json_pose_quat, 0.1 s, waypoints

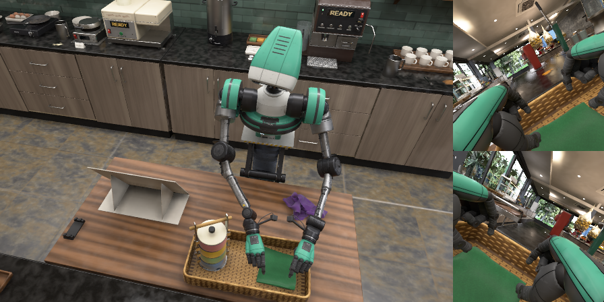R 726 62 870, 47 30 -83, 84 14 53, 23, tips 15 21 124, 15 73 125, 7 43 74, -10 40 66, -22 39 59. L 724 176 879, 50 -27 -82, -83 11 -55, 22, tips 15 -21 124, 15 -73 125, 7 -44 74, -10 -41 66, -22 -39 60. Base. Camera 1391 30 2103, -73 -14 -67, -20 98 1
{"right": {"position": [0.726, 0.062, 0.870], "rotation": [0.096, 0.595, 0.749, 0.275], "gripper": 0.023, "thumb": [0.015, 0.021, 0.124], "index": [0.015, 0.073, 0.125], "middle": [0.007, 0.043, 0.074], "ring": [-0.010, 0.040, 0.066], "little": [-0.022, 0.039, 0.059]}, "left": {"position": [0.724, 0.176, 0.879], "rotation": [0.115, -0.606, 0.737, -0.275], "gripper": 0.022, "thumb": [0.015, -0.021, 0.124], "index": [0.015, -0.073, 0.125], "middle": [0.007, -0.044, 0.074], "ring": [-0.010, -0.041, 0.066], "little": [-0.022, -0.039, 0.060]}, "base": [0.000, 0.000, 0.000]}

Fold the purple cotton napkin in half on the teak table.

{"right": {"position": [0.668, 0.060, 0.932], "rotation": [0.095, 0.594, 0.750, 0.275], "gripper": 0.026, "thumb": [0.015, 0.018, 0.124], "index": [0.015, 0.075, 0.125], "little": [-0.021, 0.040, 0.059]}, "left": {"position": [0.659, 0.174, 0.940], "rotation": [0.114, -0.607, 0.737, -0.273], "gripper": 0.026, "thumb": [0.015, -0.018, 0.124], "index": [0.015, -0.075, 0.125], "little": [-0.021, -0.039, 0.060]}}
